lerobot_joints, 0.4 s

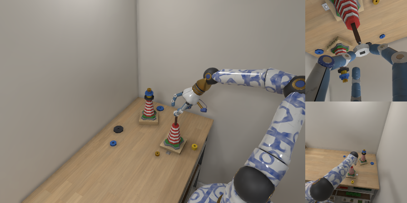R joints 99 47 84 107 -33 45 -63, 498 -234 237, 49 20 -85, 47 76 45, 37, tips 0 -9 146, 32 18 148, -29 17 147. Torso joints 532. Base. Camera 59 491 843, 53 -64 -56, -76 -65 2
{"j1.pos": 99.0, "j2.pos": 47.2, "j3.pos": 83.6, "j4.pos": 107.0, "j5.pos": -32.9, "j6.pos": 45.0, "j7.pos": -63.5, "grip.pos": 26, "thumb_x.pos": 0.0, "thumb_y.pos": -9.4, "thumb_z.pos": 146.0, "index_x.pos": 31.6, "index_y.pos": 17.9, "index_z.pos": 147.7, "middle_x.pos": -29.1, "middle_y.pos": 16.6, "middle_z.pos": 146.6, "t1.pos": 531.5, "forward.pos": 0.0, "left.pos": 0.0, "turn_left.pos": 0.0}

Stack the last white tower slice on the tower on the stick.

{"j1.pos": 98.1, "j2.pos": 48.0, "j3.pos": 81.4, "j4.pos": 108.2, "j5.pos": -34.1, "j6.pos": 42.9, "j7.pos": -63.3, "grip.pos": 16, "thumb_x.pos": 0.0, "thumb_y.pos": -6.7, "thumb_z.pos": 144.6, "index_x.pos": 24.6, "index_y.pos": 12.6, "index_z.pos": 145.9, "middle_x.pos": -29.1, "middle_y.pos": 16.6, "middle_z.pos": 146.6, "t1.pos": 531.5, "forward.pos": -0.1, "left.pos": 0.1, "turn_left.pos": 0.0}
